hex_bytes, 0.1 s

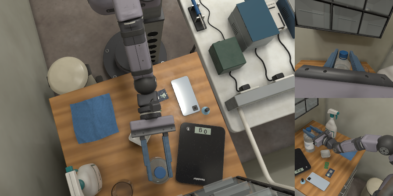R 42 780 -69, 16 9 -98, -99 0 -16, 48. Camera 987, 1 98 20, 100 -1 0

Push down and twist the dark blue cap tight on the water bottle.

7FD7FF7F79087FE7E8A0D
